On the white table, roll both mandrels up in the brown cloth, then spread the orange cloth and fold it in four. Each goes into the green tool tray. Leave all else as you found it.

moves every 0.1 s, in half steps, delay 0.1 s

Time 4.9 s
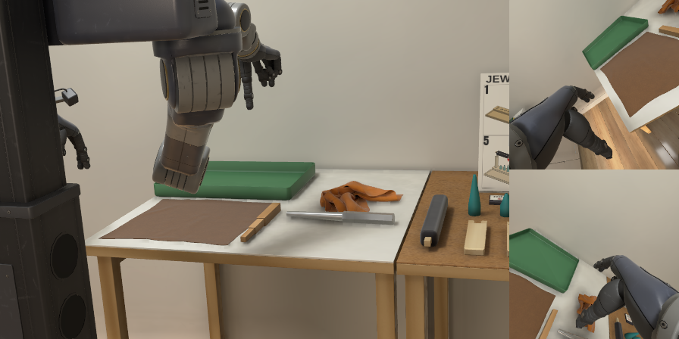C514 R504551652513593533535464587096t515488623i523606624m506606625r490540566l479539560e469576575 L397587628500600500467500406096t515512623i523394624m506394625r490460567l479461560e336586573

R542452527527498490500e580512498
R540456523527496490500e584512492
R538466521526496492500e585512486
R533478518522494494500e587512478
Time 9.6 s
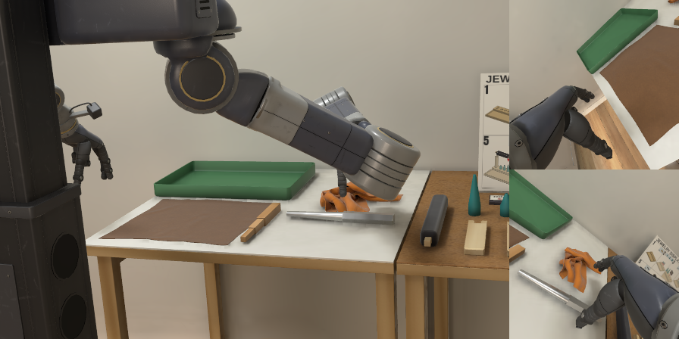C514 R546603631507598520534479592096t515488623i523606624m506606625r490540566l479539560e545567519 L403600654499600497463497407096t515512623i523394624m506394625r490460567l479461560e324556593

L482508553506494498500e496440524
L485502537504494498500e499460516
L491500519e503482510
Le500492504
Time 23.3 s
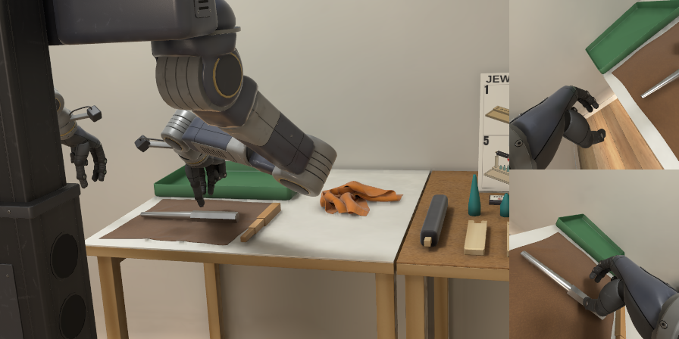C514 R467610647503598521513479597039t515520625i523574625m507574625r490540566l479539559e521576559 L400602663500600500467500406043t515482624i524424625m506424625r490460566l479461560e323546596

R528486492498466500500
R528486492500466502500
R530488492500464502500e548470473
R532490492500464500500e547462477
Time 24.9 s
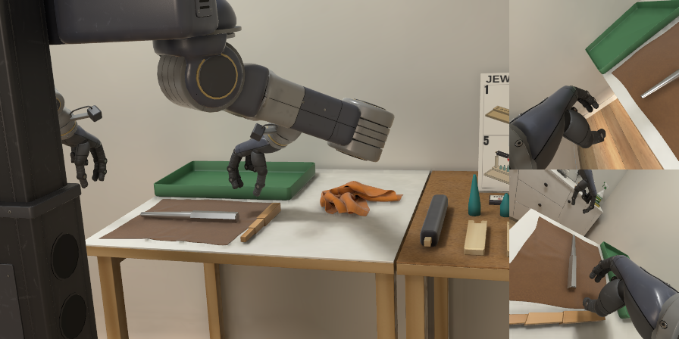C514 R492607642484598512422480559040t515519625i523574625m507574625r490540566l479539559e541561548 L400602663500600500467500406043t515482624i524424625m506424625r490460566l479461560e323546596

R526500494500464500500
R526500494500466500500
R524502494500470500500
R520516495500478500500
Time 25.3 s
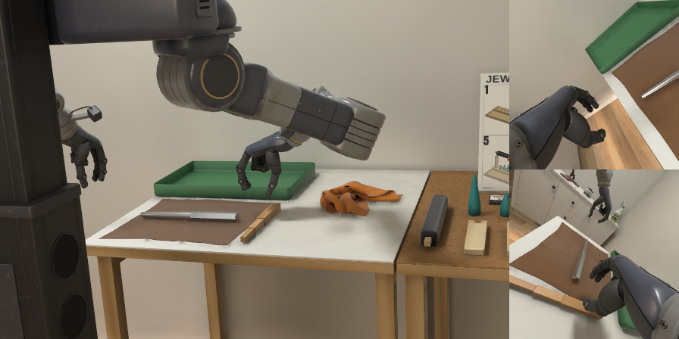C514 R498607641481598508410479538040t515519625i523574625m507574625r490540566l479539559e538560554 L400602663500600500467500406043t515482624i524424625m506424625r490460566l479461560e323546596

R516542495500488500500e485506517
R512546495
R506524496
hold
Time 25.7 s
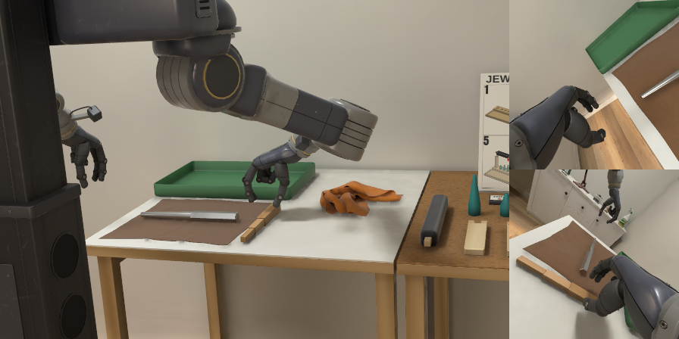C514 R500615641480598507408479533040t515519625i523574625m507574625r490540566l479539559e536561556 L400602663500600500467500406043t515482624i524424625m506424625r490460566l479461560e323546596

hold
R500498498
R500508498
R500524498
R500534498
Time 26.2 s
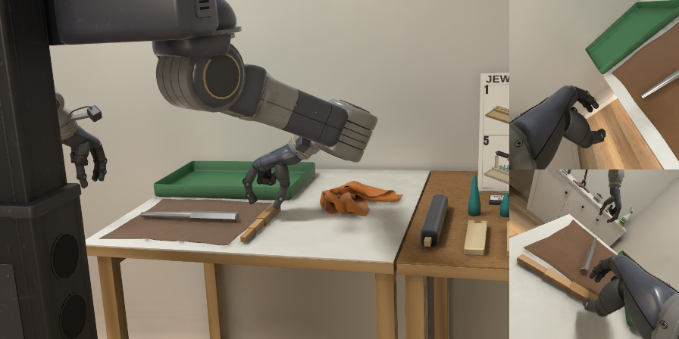C514 R500616640480598507408479533040t515519625i523574625m507574625r490540566l479539559e535562556 L400602663500600500467500406043t515482624i524424625m506424625r490460566l479461560e323546596

R498538496
R498530496
R500514498
Rt500504500i500497500m500495500
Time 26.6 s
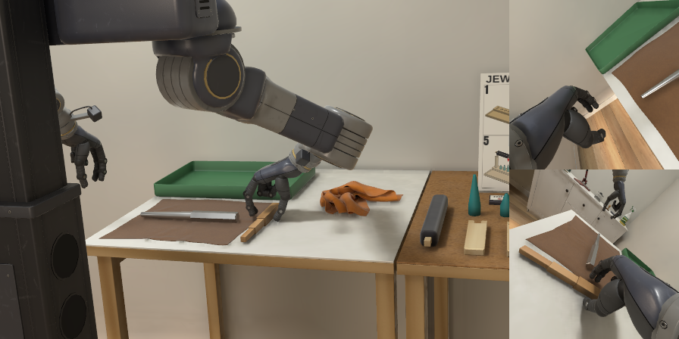C514 R500622640481598507408479533039t515520624i523574625m507574625r490540566l479539559e533565556 L400601663500600500467500406043t515482624i524424625m506424625r490460566l479461560e323546596

Rt500504500i500496500
Rt500504500i500496500m500495500
Rt499504500i500496500m500495500
R498508496i500496500m500495500
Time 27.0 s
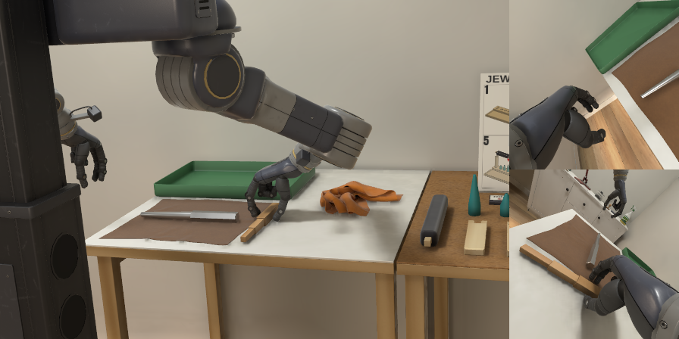C514 R500622640481598507408480533031t516524624i523570625m507569625r490540566l479539559e533564557 L400602663500600500467500406043t515482624i524424625m506424625r490460566l479461560e323546596

Rt499502501i500496501m500495500
Rt500502501i500496501m500494500
Rt500503500i500495500m500494500
Rt500505500i500493500m500494500
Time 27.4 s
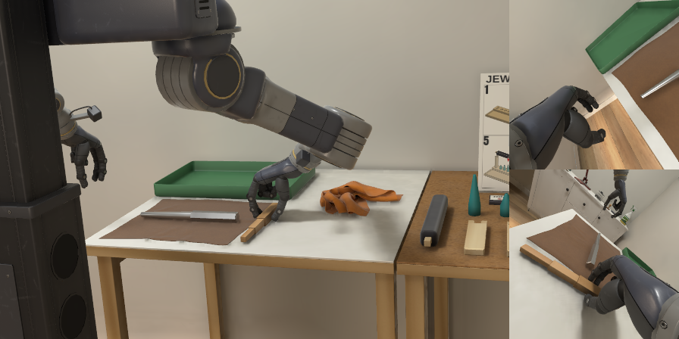C514 R500622640481598507408480533021t515527624i523564626m507561626r490540566l479539559e533565556 L400601663500600500467500406043t515482624i524424625m506424625r490460566l479461560e323546596

Rt500502500i500493500m500499500
Rt500499500i500494500
Rt500504499i500497499m500496498
Rt501511497i499494497m499492497r500500498l500500499
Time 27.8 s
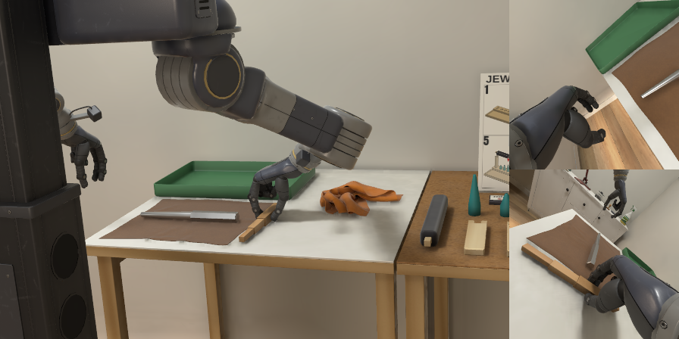C514 R500622640481598507408480533018t515527624i524560626m507560626r490540566l479539559e533565556 L400602663500600500467500406043t515482624i524424625m506424625r490460566l479461560e323546596

Rt502519495i498492496m499490496r500500497l500500497
Rt502521494i498491497m499490496l501500497
Rt502520494r500500497
Ri499491497r500500497l501501498
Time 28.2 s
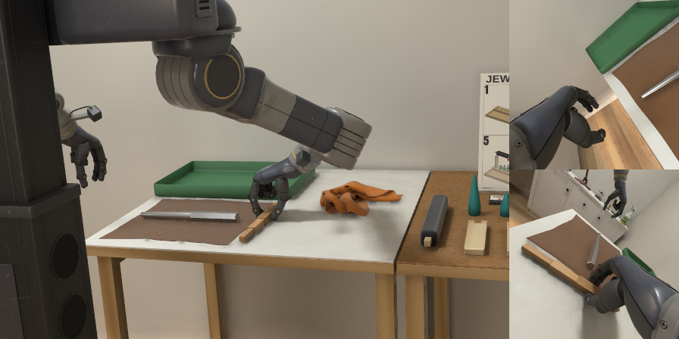C514 R500622640481598507408480533015t515529624i523559626m506559626r490540563l479539556e533565556 L400601663500600500467500406043t515482624i524424625m506424625r490460566l479461560e323546596

Rl500500498
Rr500500497l500500498
R498500498l500500498
R494470496e512486497
R490438497500502500500r500501497l500501498e521474490
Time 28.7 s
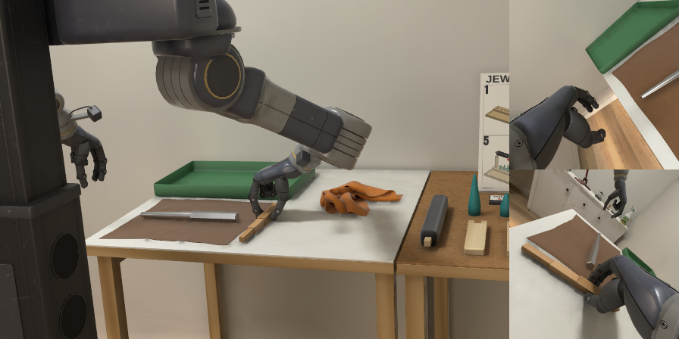C514 R500622640481598507408480533015t515529624i524559626m506559626r490540560l479540554e534564556 L400602663500600500467500406043t515482624i524424625m506424625r490460566l479461560e323546596

R488440497500514500500
R482464495500524500500
R477482494500532500500r500501499l500501499
R474486494500536500500
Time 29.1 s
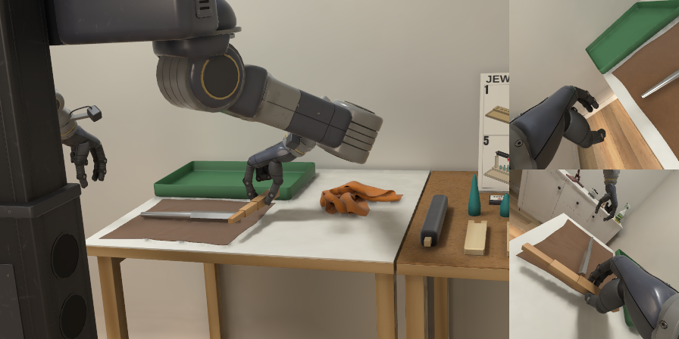C514 R496612640482598509412480544015t515529624i524559626m506559626r490541557l478541552e539562550 L400601663500600500467500406043t515482624i524424625m506424625r490460566l479461560e323546596

R472488494502536500500e518500467
R468490494502536500500r499501499e518492471
R466490494500538502500
R464492495500538502500
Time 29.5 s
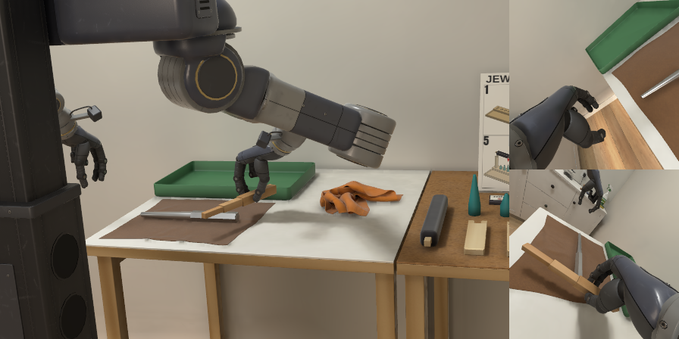C514 R489609639486598514430480569015t515529624i524559626m506559626r490542556l478542551e543561543 L400601663500600500467500406043t515482624i524424625m506424625r490460566l479461560e323546596

R463494493500536500500
R463496493500536500500
R463496493500536502500
R464496495500536502500e489512513
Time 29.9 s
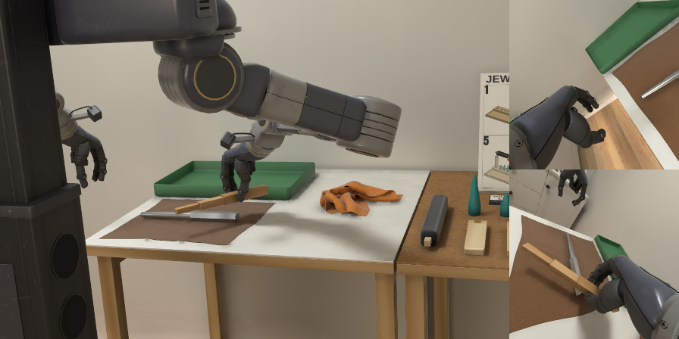C514 R481608639490598518451480585015t515529624i524559625m506559626r489542556l478542551e544558544 L400602663500600500467500406043t515482624i524424625m506424625r490460566l479461560e323546596

R466500494500538500500e477534514
R466500496500538500500
R466502496500538500500
R466504496500538500500
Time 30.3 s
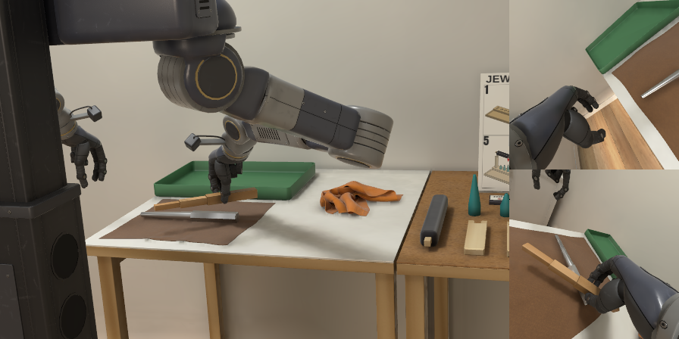C514 R475609638494598519473480594015t515529624i524559625m506559626r489542556l478542551e538568546 L400602663500600500467500406043t515482624i524424625m506424625r490460566l479461560e323546596

R466506496502538500500
R466508494502538500500
R468508494500538500500e448530534
R468510496500536498500e449520540
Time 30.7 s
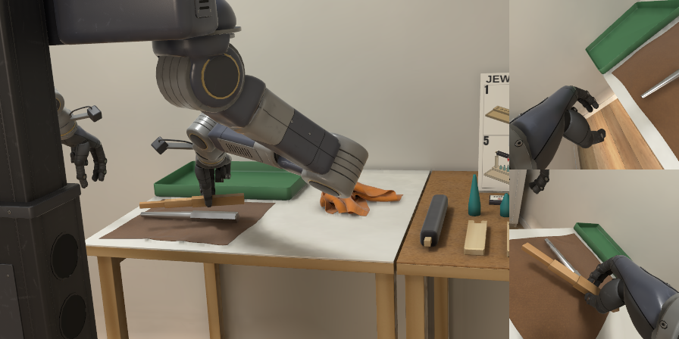C514 R466611637500598520504480598015t515529624i524559625m506559626r489542556l478542551e526577552 L400602663500600500467500406043t515482624i524424625m506424625r490460566l479461560e323546596

R472512496500536498500e446518538
R474516496500536500500e446518532
R480518495500528500500e455514523
R484524495500518500500e467510514
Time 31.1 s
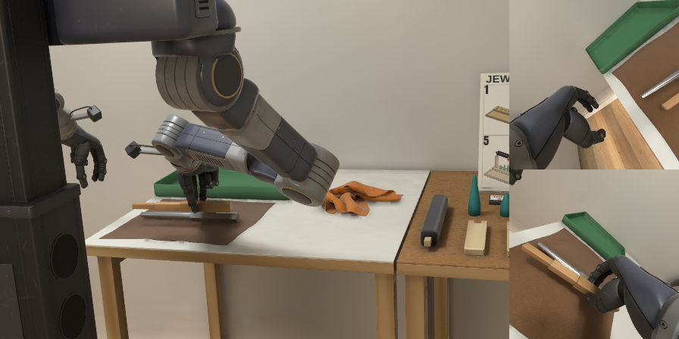C514 R461614637506598519528480594015t515529624i524559625m506559626r489542556l478542551e516581558 L400602663500600500467500406043t515482624i524424625m506424625r490460566l479461560e323546596

R488534497502510500500e478510504
R490542497
R494528496
Rt501515496i499493497m500493497
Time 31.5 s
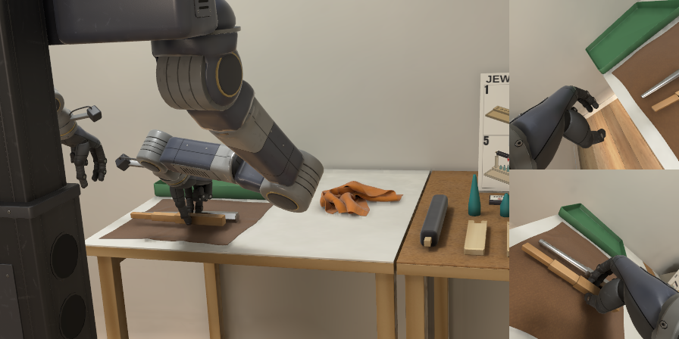C514 R458621637507598519533479592015t515529624i524559625m506559626r489542556l478542551e512583558 L400602663500600500467500406043t515482624i524424625m506424625r490460566l479461560e323546596

Rt500505499i500498499m500498499
R502498498t500499500i500501500m500501500
Rt500498500i500502500m500502500
Rt500497500i500503500m500503500
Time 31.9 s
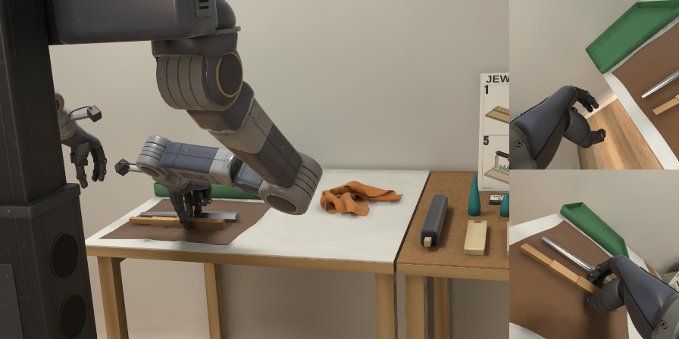C514 R458622637507598520532479592018t515527624i524560625m507560626r489542556l478542551e512583558 L400602663500600500467500406043t515482624i524424625m506424625r490460566l479461560e323546596

Rt500497500i500504500m500504500
hold
Rt500501500i500504500m500505500r500498502l500499501
Rr500499504l500500503
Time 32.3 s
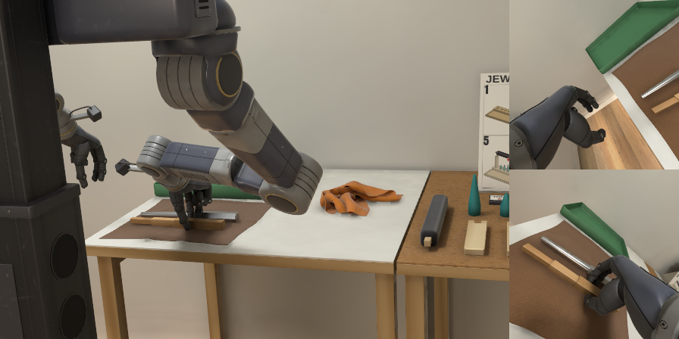C514 R458622637507598520532479592025t515525624i524565625m507565626r489542557l478541551e512583558 L400602663500600500467500406043t515482624i524424625m506424625r490460566l479461560e323546596

Rl500499503
Rr500499506l501498506
hold
Rr500499505
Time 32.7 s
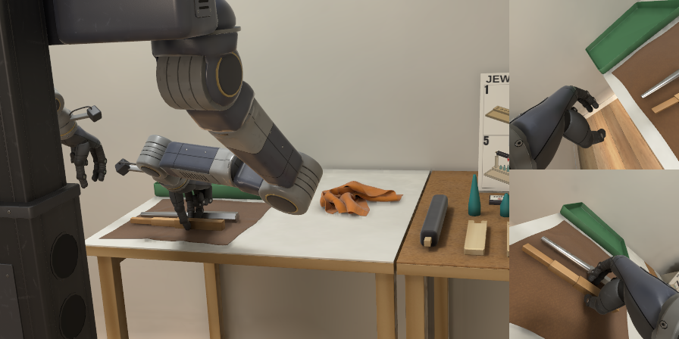C514 R458622637507598520532479592026t515526624i524567625m507567626r490540563l478539557e512583558 L400602663500600500467500406043t515482624i524424625m506424625r490460566l479461560e323546596

R502494498r500500502l501500502 L503498492
R504470494r500500502 L521500462
R509442487498500500500t500496500i500504500m500504500 L537502431
R524434466492500503500t500491500i500510500m500509500e524484500 L544506419
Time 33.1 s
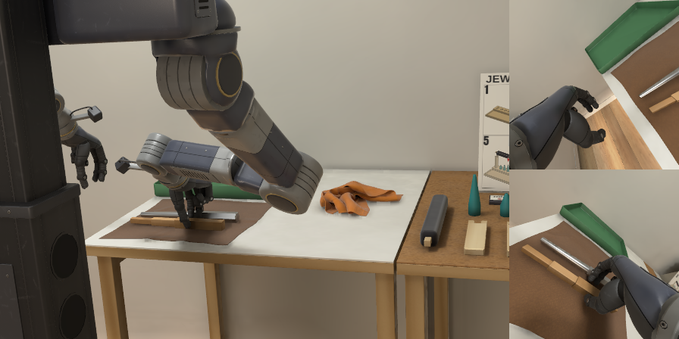C514 R459617636507598519532479592026t515526624i524567625m507567626r490540566l479539559e513582559 L402602658500600500467500406043t515482624i524424625m506424625r490460566l479461560e323548596

R540442445484500505500e537488485 L541510423
R553464428482500505500e541502461 L537514433
R560486418480502507500e542512439 L534516442
R555512422480502507500e535516429 L529518450
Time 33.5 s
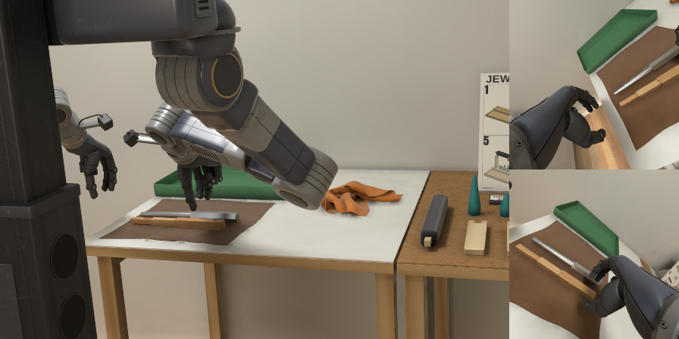C514 R469607621503600507533492594044t515518624i524577625m507576626r490540566l479539559e522582550 L411605641500600500467500406043t515482624i524424625m506424625r490460566l479461560e326553596

R544530437484500505500 L523522456
R527546460490500503500 L518526465
R513550479 L514530475
R505534492 L509542481e510520499
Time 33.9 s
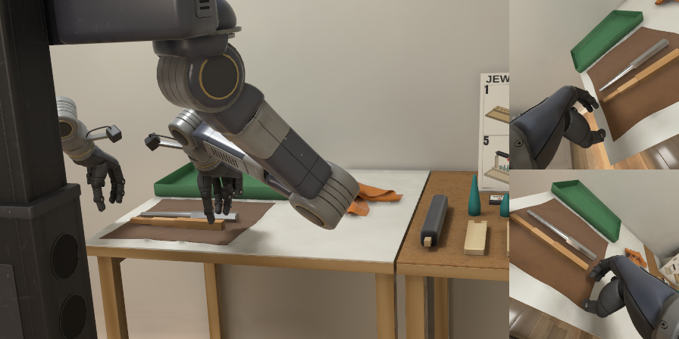C514 R475615612500600500534500594044t515517624i524577625m507576626r490540566l479539559e525586537 L415610634500600500467500406043t515482624i524424625m506424625r490460566l479461560e328559596

L507548485
L503532492
R500498498
hold
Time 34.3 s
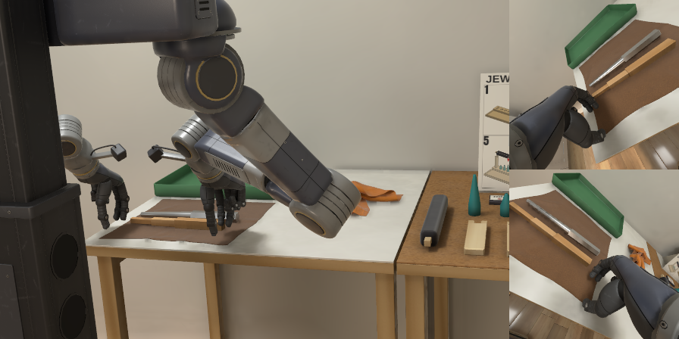C514 R476618611500600500534501594044t515517624i524577625m507576626r490540566l479539559e525587536 L416618632500600500467500406043t515482624i524424625m506424625r490460566l479461560e329562595

hold
R500512498 L500512498
R500526498 L500524498
R502530498e501502490 L500530498
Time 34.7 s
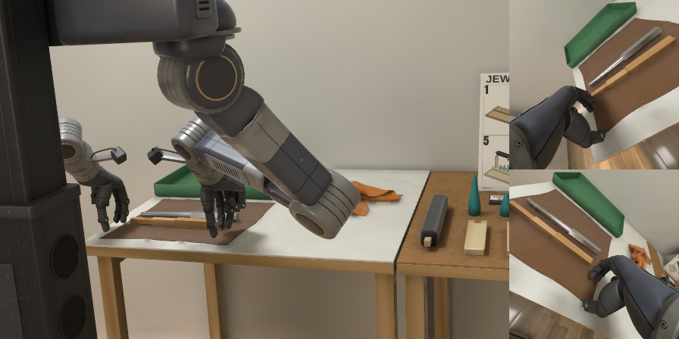C514 R476620611500600499534500594044t515517624i524577625m507576626r490540566l479539559e524588535 L416620632500600500467500406043t515482624i524424625m506424625r490460566l479461560e329563594

R500528498e501500492 L500526500
R500516500 L500516498
R500508496m500501500
Lt500501500i500499500
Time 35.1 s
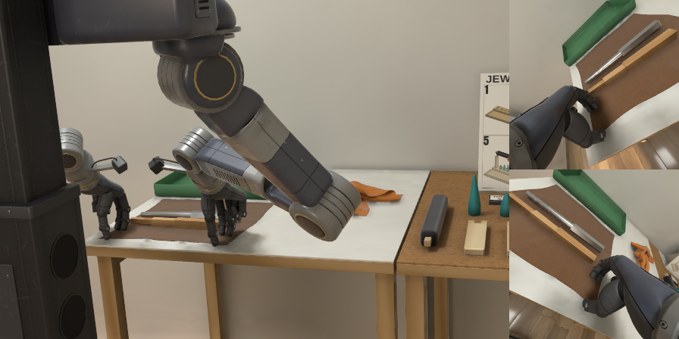C514 R476623611500600500534500594044t515518624i524577625m507576625r490540566l479539559e525588534 L416623632501600501467501406043t515482624i523424625m506424625r490460566l479461560e329565593

hold
Rt500504500i500496500m500496500 L500506498t500496500i500504500m500503500
R500506498i500495500 Lm500504500
Rt500505500m500496500 Li500504500
Ri500495500m500496500 Lt500495500i500505500m500504500
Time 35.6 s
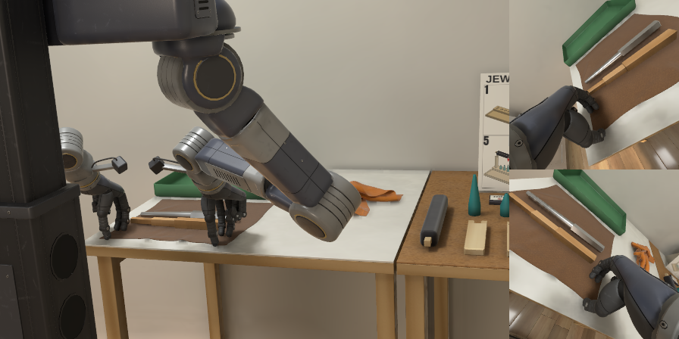C514 R476623611500600500534500594038t515520624i524573625m507572625r490540566l479539559e525588534 L416623632501600500467501406038t515481624i523428625m506428625r490460566l479461560e329565593

Rt500505500i500495500m500496500 Lm500504500
Ri500495500m500496500 Li500504500
Rt500505500i500495500m500496501 Lt500495500i500505500m500504500
Rt500505500i500495500m500496501 L498506498500500502500m500504501
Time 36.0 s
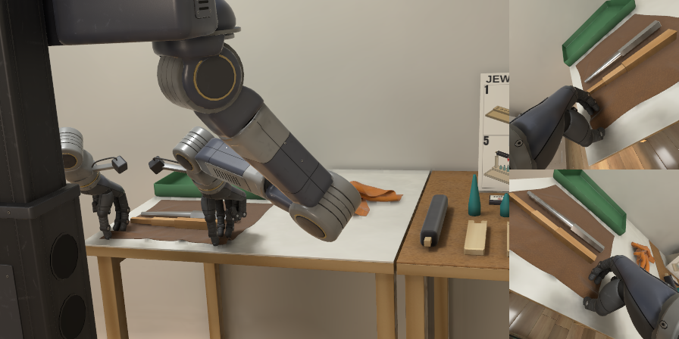C514 R476623611500600500534500594031t515522625i524568625m507568625r490540566l479539559e525588534 L417623632501600500467500406031t515478624i524433625m506432625r490460566l479461560e329565593

R500506498t500506500i500495500m500496500 Lt500495500i500505500
Rt500506500i500495500m500495500 Lt500495500i500505500m500504500
Rt500506500i500495500m500495500 Lt500494500i500505500m500505500
Rt500507500i499494500m500495500 Lt500494500i500505500m500505500
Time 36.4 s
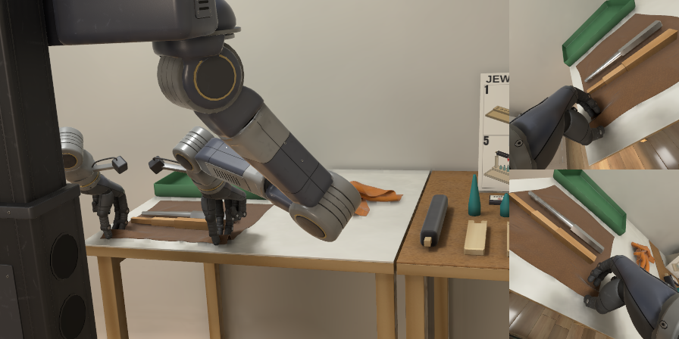C514 R476623611500600500534500594021t515526625i524563626m507562625r490540566l479539559e525588534 L416623632500600500467500406022t515475625i524438625m506438625r490460566l479461560e330565594

Rt500507499i499494500m500495500 Lt500494500i500505500m500505500
R502506498t500508499i500494500m500495500 Lt500493500i500505500m500505500
Rt500507499i500494499m500495500 Lt500493499i500505500m500505500
Rt500505500i500494500m500495500 Lt500492499i500506500m500505500
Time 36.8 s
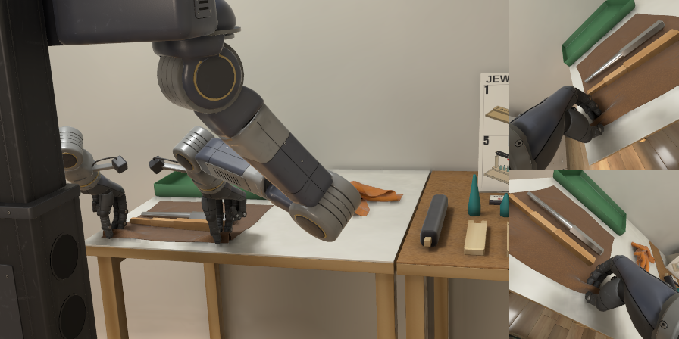C514 R476623611500600500534500594008t515534624i524557626m507557625r490540566l479539559e525588534 L416623632500600500467500406013t515471625i524443626m506443625r490460566l479461560e330564594

Rt500504500i500494500m500495500 L498506500t500492499i500506500m500505500
Rt500504500i500495500m500495500 Li500506500m500505500
R498508496t500505500i500493499m500495500 Lt500496500i500506499m500505500
Rt500505500m499495500 Lt500495500i500506499m500505500
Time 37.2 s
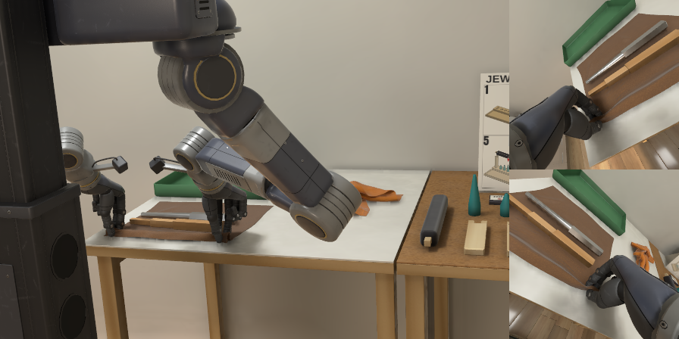C514 R476623612500600501534500594000t515537625i525551626m507551626r490540566l479539559e525588534 L416623632500600501467501406000t515464625i524450626m506449625r490460566l479461560e329565594

Rt500503499i499498499m499499499 L500506496t500494500m500505500
R500508496t501510497i497494498m499495498r500500499l500500499 Lt500497499i499502499m500501499
R500506496t502517494i496490497m499491496r500500497l500500497 L500508496t501489497i498506498m500505498r500499499l500500499
Rt503521492i496488495m499489495 Lt502482494i497509497m499508496r500500497l500500497
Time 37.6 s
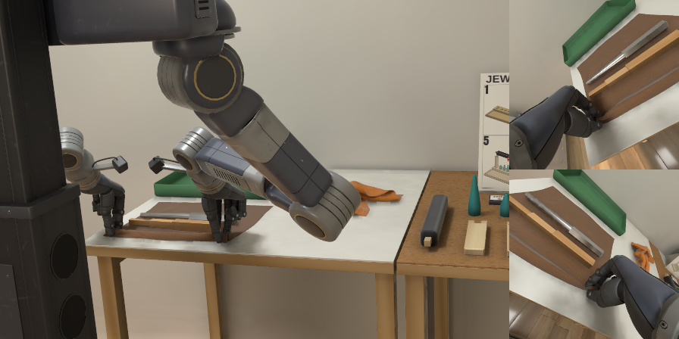C514 R476623611500600500534500594000t514537625i524551626m506551626r490540565l479539558e525588534 L417623632500600501467501406000t514464625i524452625m506450625r490460566l479461559e330565594

Rm499490495r500500497 Lt502478492i496510496m499510495l501500497
Rr500500497l501501498 Lr500500497
Rl501501498 L498508498r500500497l501499498
Rr500500497l501501498 Ll501500498
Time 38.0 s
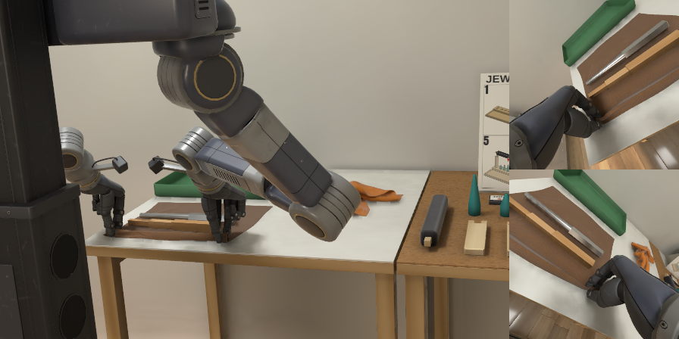C514 R476623611500600500533500594000t514537625i524550626m506550626r490540561l479540555e525588534 L416623632500600501467500406000t515463625i523452625m508451625r490460561l479460556e330565594

Rr500501497l500500498 Lr500500497l500500498
R502502498l500500498 L500504500r500500497l500500498
R504482506r500501497l500500498 L502480506l500500498
R507458518l500501498 L505456518r500499498l500499498
R512448533r500501498 L512448533r500499498l500499498
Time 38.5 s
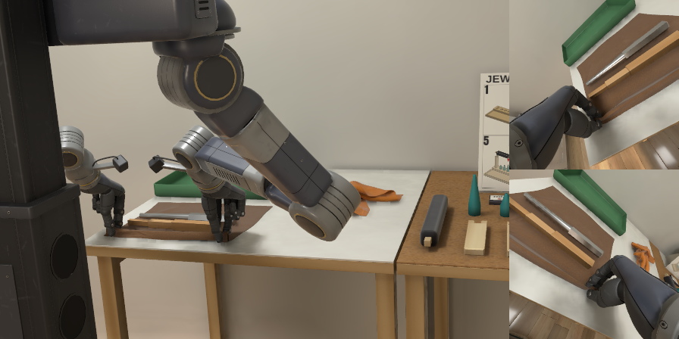C514 R476620613500600500534500594000t514537625i524550626m506550626r490541558l478540552e525587537 L417620634500600500467500406000t515463625i523452625m508451625r490460559l479460553e330563596

R517456547r500501499l500501499 L517456547e519472539
R522474559500498500500r500502499 L520474557r500499499l500499499e525476540
R522490563 L522490563l500499499e528486534
R520500561 L520498561r499498499e530494528
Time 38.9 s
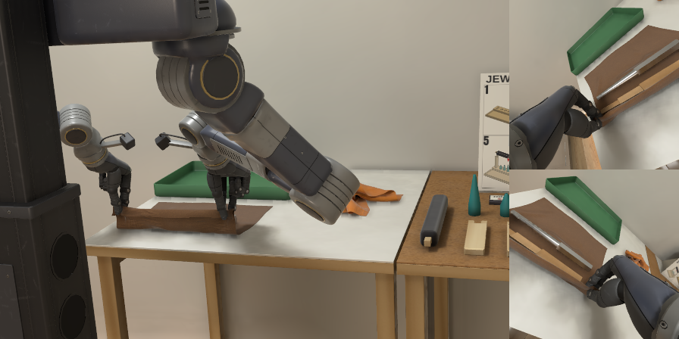C514 R481613626500600499533501594000t514537625i524550626m506550626r490542556l478541551e526582546 L422613646500600500467500406000t515463625i523452625m508451625r490459557l478458551e335558604

R520506553 L518504553e528496524
R517514543 L515514543e527502520
R514522535t503520493i498490496 L512520535e523506514
R509516519t503513495i499496498m500497497r500499502l500499501 L505516520t502487495i500503498m498502497r500500502l500501501
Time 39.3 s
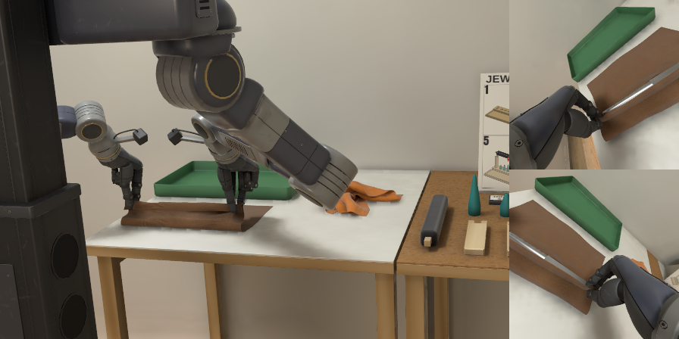C514 R484616636500600499533501594000t514537625i524550625m506550626r490543556l478541551e525579551 L425616657500600500467500406000t515463625i523452625m508451625r490458556l478458551e341558608

Rt502499498i500511501m501509499r500499504l500499503 Lt501501498i501489501m499491499r500502506l501501503
Rt501489500i500512500m501517500r500499506l501498507 Lt500510499i502482501m500483500l501503506
Rt501486500i500516500m500517500r500499505 Lt500513500i501482501m499481501r500502507l501502507
Ri499512499r500500502 Li500486500m499488501
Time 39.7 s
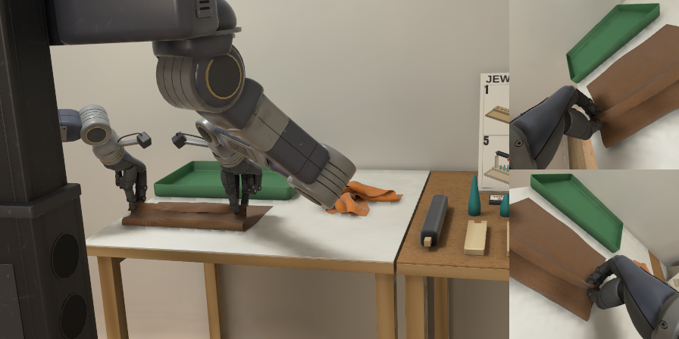C514 R485617637500600499533501594019t515530624i524562626m506565625r490541562l479539557e525579551 L425616658500600500467500406019t515470624i525437626m507436625r490460562l479461557e341559608

Rt500495500i499507500m500504500r500500502l500500502 L502500498t500505500i499495499r500500502
Rt500499500r500500502l500500502 Lt500501500r500500502l500500501
hold
Rm500499500r500500502 Lr500500501
